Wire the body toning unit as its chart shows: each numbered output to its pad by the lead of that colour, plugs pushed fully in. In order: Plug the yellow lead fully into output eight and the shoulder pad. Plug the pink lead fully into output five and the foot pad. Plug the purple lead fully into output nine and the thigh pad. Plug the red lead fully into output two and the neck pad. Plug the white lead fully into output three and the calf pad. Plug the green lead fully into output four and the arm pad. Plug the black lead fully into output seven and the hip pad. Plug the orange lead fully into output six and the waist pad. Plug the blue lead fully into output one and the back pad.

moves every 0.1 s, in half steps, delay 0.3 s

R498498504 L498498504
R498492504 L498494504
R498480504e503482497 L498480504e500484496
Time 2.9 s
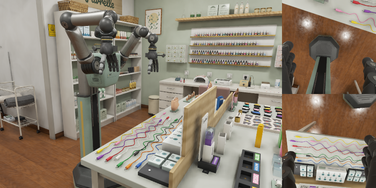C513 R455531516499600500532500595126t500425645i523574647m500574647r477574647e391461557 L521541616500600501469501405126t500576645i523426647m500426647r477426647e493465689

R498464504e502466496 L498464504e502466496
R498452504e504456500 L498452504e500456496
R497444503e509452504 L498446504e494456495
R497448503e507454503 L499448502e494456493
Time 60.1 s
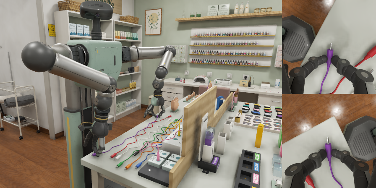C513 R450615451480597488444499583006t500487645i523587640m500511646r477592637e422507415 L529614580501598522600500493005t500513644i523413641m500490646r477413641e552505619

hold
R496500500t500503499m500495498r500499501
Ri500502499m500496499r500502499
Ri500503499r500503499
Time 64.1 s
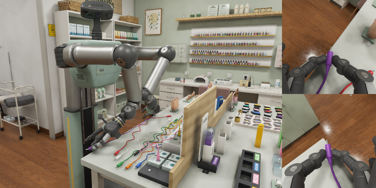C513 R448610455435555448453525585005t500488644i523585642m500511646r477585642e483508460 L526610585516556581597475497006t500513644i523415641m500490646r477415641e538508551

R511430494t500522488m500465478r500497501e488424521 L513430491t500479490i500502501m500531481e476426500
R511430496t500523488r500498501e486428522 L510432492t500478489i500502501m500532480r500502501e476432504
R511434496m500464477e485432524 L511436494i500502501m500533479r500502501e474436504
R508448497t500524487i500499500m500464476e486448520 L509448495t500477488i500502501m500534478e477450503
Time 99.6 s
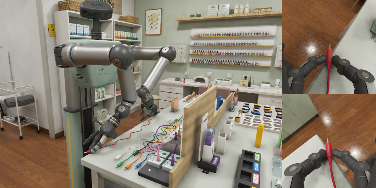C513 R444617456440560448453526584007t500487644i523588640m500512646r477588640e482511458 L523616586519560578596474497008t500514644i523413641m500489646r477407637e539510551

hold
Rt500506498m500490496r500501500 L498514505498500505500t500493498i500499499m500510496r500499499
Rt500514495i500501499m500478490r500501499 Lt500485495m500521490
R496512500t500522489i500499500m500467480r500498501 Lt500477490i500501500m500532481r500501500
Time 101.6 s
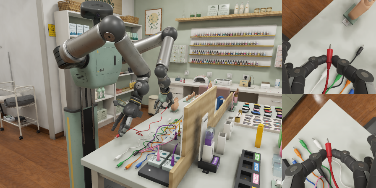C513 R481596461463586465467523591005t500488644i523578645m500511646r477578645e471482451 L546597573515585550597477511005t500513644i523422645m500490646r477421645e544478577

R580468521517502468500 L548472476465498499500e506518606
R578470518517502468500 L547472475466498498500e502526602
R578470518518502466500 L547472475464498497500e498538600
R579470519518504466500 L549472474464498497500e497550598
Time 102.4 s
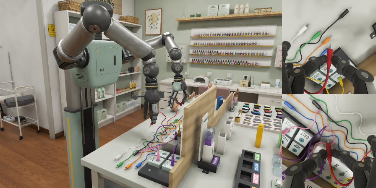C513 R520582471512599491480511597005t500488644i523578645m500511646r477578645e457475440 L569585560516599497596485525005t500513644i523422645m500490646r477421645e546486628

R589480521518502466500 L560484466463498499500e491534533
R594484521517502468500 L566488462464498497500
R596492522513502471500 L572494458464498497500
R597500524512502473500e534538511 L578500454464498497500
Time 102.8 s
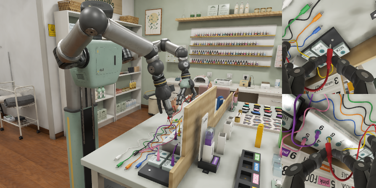C513 R538577475534594501484505599005t500488644i523578645m500511646r477578645e456477437 L580582553517595473595491529005t500513644i523422645m500490646r477421645e544493638

R584516523511502476500e535540514 L569518459470498499500
R569532518508500482500 L555536466477500498500
R538550509505500489500 L527550479486500498500
R510560502 L504556491
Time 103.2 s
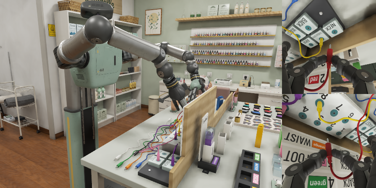C513 R562577481554584510486498599005t500488644i523578645m500511646r477578645e462486439 L599582542518584448595499532005t500513644i523422645m500490646r477421645e544501640

R496560500 L495556498
R496550500 L494546499
R496528500 L496526500
hold
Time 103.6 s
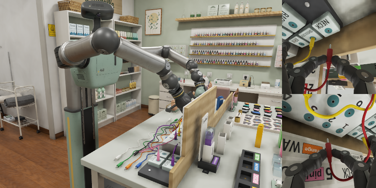C513 R567589482557581512486496599005t500488644i523578645m500511646r477578645e466496439 L603594540519580443595500532005t500513644i523422645m500490646r477421645e546507637

hold
hold
hold
L496498498
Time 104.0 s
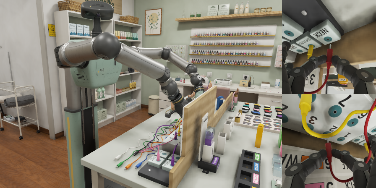C513 R567593482557581512486496599005t500488644i523578645m500511646r477578645e467498439 L603597540519580443595500532005t500513644i523422645m500490646r477421645e547509637

R496498498
R496498498 L496498498
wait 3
R497498501501512498500
R497498503501522498500
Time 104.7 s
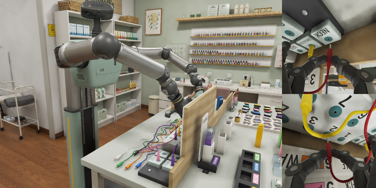C513 R567593482558581512485496599005t500488644i523578645m500511646r477578645e467498439 L603597540519580443595500532005t500513644i523422645m500490646r477421645e547509636

R496498505499528497500e516496518
R497498503499526497500
R497496501499516497500
R496498500
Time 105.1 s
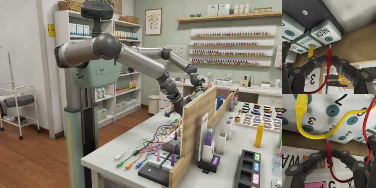C513 R567592482560580504499496600005t500488644i523578645m500511646r477578645e469498441 L603597539519580443595500532005t500513644i523422645m500490646r477421645e547509636

L496496498
hold
hold
R497508501502500501500 L494508499499500502500
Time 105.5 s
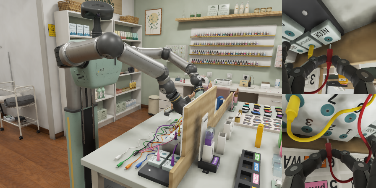C513 R567592482561579499506497600005t500488644i523578645m500511646r477578645e470498442 L603597540519580443595500532005t500513644i523422645m500490646r477421645e547508636

R498516499 L492516498498500505500e506502487
R501516498502500501500 L493516497
R503510497 L499508493
R505508498 L499508493
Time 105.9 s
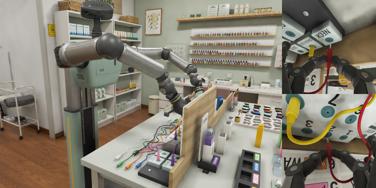C513 R567594482560580500506496600005t500488644i523578645m500511646r477578645e470499442 L602599539517580443595502532005t500513644i523422645m500490646r477421645e547509636

R504506500500500500500 L499506493
hold
R498502499 L497500497
R496504498 L496504498
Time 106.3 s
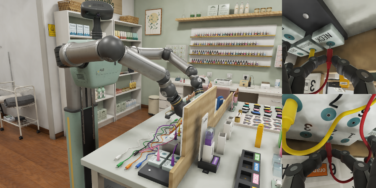C513 R568597482560580500506495600005t500488644i523578645m500511646r477578645e471501443 L602602538517580442595503532005t500513644i523422645m500490646r477421645e548510634

R496508500 L497508501
R496510500 L497512503
R496512498 L497512503
R496508498
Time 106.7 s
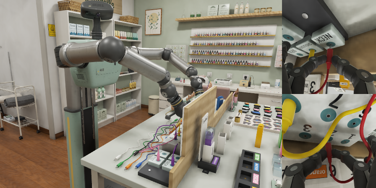C513 R568597482560580500506495600005t500488644i523578645m500511646r477578645e471502443 L602602538517580442595503532005t500513644i523422645m500490646r477421645e548510634

hold
hold
Rt500523488m500465478 Lm500535478
Rt500517492i500506497m500473485r500506497 L496502498t500483492i500494497m500527485r500494497
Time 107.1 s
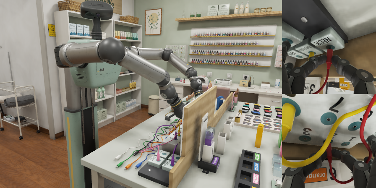C513 R568598482560580500506495600005t500488644i523578645m500511646r477578645e471503443 L602604538517580442595503532005t500512644i523422645m500490646r477421645e548511634

R498496499t500505498i500514492m500490495r500514492 L496494498t500495498i500486492m500509495r500487492
R498486499t500496501i500519489m500503500r500523485 L496486498t500504501i500481489m500496500r500480487
R497478501t500494501m500504500r500519487 L496478498t500505501i500483489m500495500
R497474501i500511492m500504501 L496474498500500500500t500505501i500488491m500495500r500487490
R496484500t500496501i500508494r500506495 L496482500i500494494m500496501
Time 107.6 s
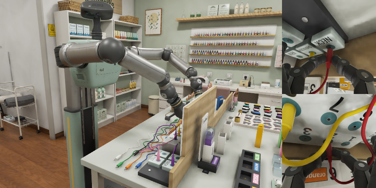C513 R568598482560580500506495600008t500487644i523589639m500512646r477590639e471502443 L602603538517580442595503532008t500513644i523410639m500488646r477410639e548510634

Rt500499500m500501500 Lt500501501m500499501
R498498499
Rt500502500m500497500 Lt500499500m500502500
Rt500505500m500495500 Lt500495500m500505500
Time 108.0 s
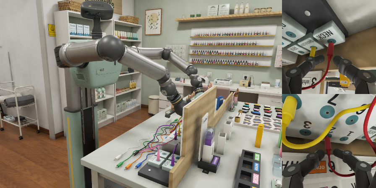C513 R568595482560580500506495600015t500482645i523601630m500516647r477602630e471500443 L602600538517580442595503532017t500518645i523402633m500483647r477398630e547509635

Rt500505500 Lt500494500m500506500
Rt500505500m500495500 Lm500506500
Rt500505500m500495500 Lt500495500m500506500
Rt500505500m500495500 Lt500495500m500506500
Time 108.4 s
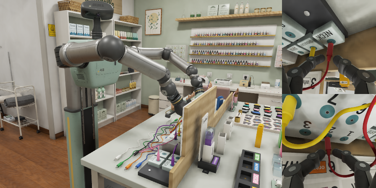C513 R568595482560580500506495600010t500485645i523602629m500513647r477603629e471500443 L602600538517580442595503532012t500516645i523402633m500486647r477398629e547509634

Rt500501499m500498499 Lt500498499m500503499
Rt500507497i500498502m500489495r500497502 Lt500491496i500497497m500513494r500502502
Rt500513493i500495505m500480489r500494505 Lt500485493i500500499m500523488r500506505
Rt500518491i500494505m500474485r500494505 Lt500481491i500503503m500528485
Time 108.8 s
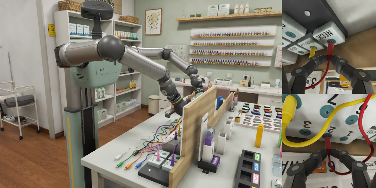C513 R568595482560580500506495600003t500488646i523602629m500510648r477603629e471500443 L602600538517580442595503532004t500511646i523402633m500490648r477398629e547509634

Ri500493505m500475486r500494505 Li500504503m500527485r500506505
R495504498i500494505r500494505 L497506501i500504503r500506505
R495512498t500516492i500493505r500493505 L498512504i500504503r500507505
R493520497i500493504r500493504 L498520505i500505503r500507505
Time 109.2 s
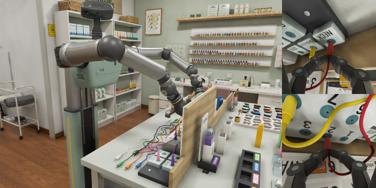C513 R568595482560580500506495600001t500490644i523596634m500508646r477597634e471500443 L602600538517580442595503532000t500510645i523406636m500492647r477403634e547509634

R495526498i500494504r500493504 L498526505
R495528498i500494504r500493504 L498532505i500502501r500506504
R493528497i500493504r500493504 L498536505i500504502
R491528496i500495503r500493504 L497528503i500505503
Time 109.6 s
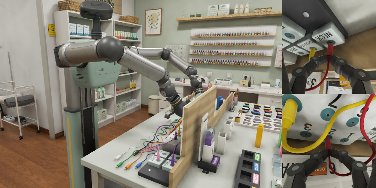C513 R568597482561579500506495600000t500490644i523588640m500508646r477588640e471502442 L602601538518579441595502532000t500510645i523412640m500491647r477410639e548510634

Ri500498501r500494503
Rt500515493i500498501m500476487r500495502 L496528505i500504502
Rt500511495i500499500m500481491r500498501
Rt500508497i500500499m500485494r500501499 L496526505t500484492r500499499
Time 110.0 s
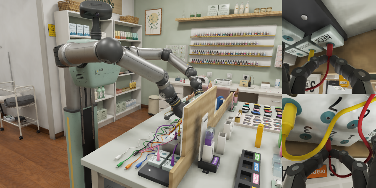C513 R567597482562579500506495600000t500491644i523583643m500508646r477581644e470503442 L602602538518579441595502532000t500510645i523416643m500491647r477415642e548511634

R495518498t500504498i500506496m500490496r500508496e506498507 L495518502t500489495i500495497m500519491r500495497
R494508499t500496500i500514492m500500499r500514492 L495510502t500501499i500486492m500504497r500488491
R489498499t500491501i500516489m500507500r500518489 L496502505t500508500i500485490m500492499r500488491
R478488499t500491501i500514490m500509501r500516489 L494492508t500510500i500488491m500491500
R470476493t500492501i500508493m500509501r500511491 L492480518t500510501m500490501r500493494
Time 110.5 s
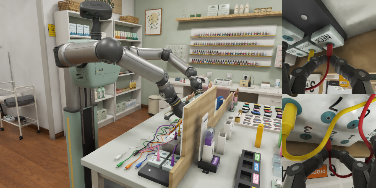C513 R567597482561579500506495600001t500490644i523585642m500509646r477583643e471502442 L602602538518579441595503532001t500510645i523416642m500491647r477412641e548511634

R464466488t500496501i500507494m500505501r500507495 L492468527t500506501i500494495m500494501
R464466477i500504496m500501500 L500468533t500502500m500498500r500494495
R465466466i500503497 L515470535m500501500
R459468459498496504500 L525470536t500499500e496484505
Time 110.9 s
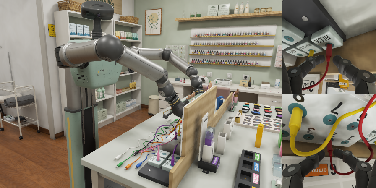C513 R564594481560580500506495600018t500481645i523599632m500518647r477600631e467498439 L602600541517580442595503532019t500519645i523406636m500482646r477406637e546509638

R447472456497490507500i500501499 L526466538i500496497r500496497
R434480461493480510500e448470470 L509464539505506498500
R422488469492472514500e448470474 L485468537512514499500i500496496r500496497
R418494471491470516500e451474478 L460476526516520499500i500496497r500496496
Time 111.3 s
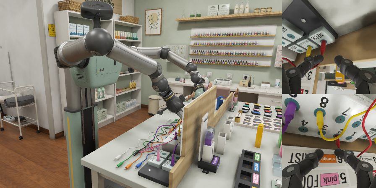C513 R555587474559581501504496600020t500480645i523602629m500518647r477602629e457493432 L606593549517580442595503532020t500520645i523403634m500482647r477405635e544506642

R419496470490470517500 L441486515519524498500r500496496
R419496470490470517500 L431490510521526497500
R418498471490470517500e454492481 L431492510521526497500
R420496472488470517500e455502479 L432490509521526497500
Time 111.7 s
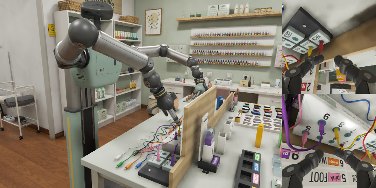C513 R539585467549587506484502599020t500480645i523603629m500518647r477602629e445486426 L601588556512584448598499521019t500519645i523399630m500483647r477402633e541502645

R422496473488470517500 L430490508521528497500e503492493
R420496472490470517500 L430490510521528497500
R420498472490470517500 L429494511523526497500
R419496474490472517500e465500490 L432490509521526497500
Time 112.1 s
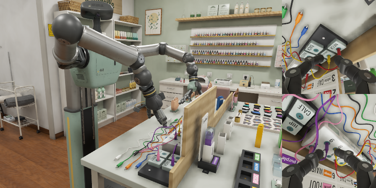C513 R521584461536593509461507592020t500480645i523603629m500518647r477602629e434485422 L587586558505591460600495501019t500519645i523398629m500483647r477402633e541499646

R420496472490472517500e464506488 L430492510521526498500
R420498472490470517500 L428492509521528498500
R421498475488470517500 L430492508521528497500
R419500474488470517500e470506493 L430498510521526497500
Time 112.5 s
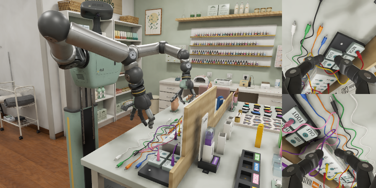C513 R504584455522597508441507580020t500480645i523603629m500518647r477602629e424484419 L572585561501597474598494479019t500519645i523398629m500483647r477402633e541496644

R421506475490470517500e471514491 L430508510521526498500
R431524477491474516500e484516493 L438526507519524498500
R445542481492478512500 L451540506516518499500
R461556489494486508500 L467552505509512500500e517506464
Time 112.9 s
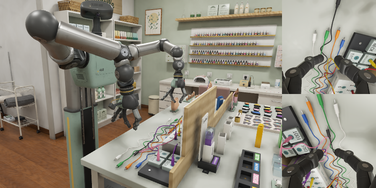C513 R486584449509600504424504564020t500480645i523603629m500518647r477602629e416485418 L556584564500599490591496459019t500519645i523398629m500483647r477402633e543492639

R480560495496494505500 L486556502504506500500
R494558499e519540493 L495558502
R497558501e517548492 L497556501
R499552502e512548492 L499548502
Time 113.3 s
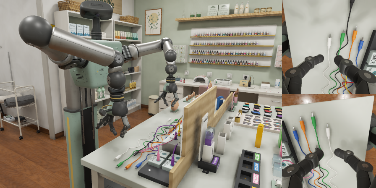C513 R476594446501600500415501553020t500480645i523603629m500518647r477602629e416490416 L548593565500600500585500448019t500519645i523398629m500483647r477402633e547493631

R499542502e507542494 L499540502e507530499
R497526501e505528498 L497524501
hold
hold
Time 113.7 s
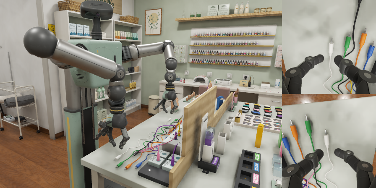C513 R475606446500600499415500552020t500480645i523603629m500518647r477602629e418500415 L548605565500600501585500448019t500519645i523398629m500483647r477402633e549499629

hold
hold
hold
hold
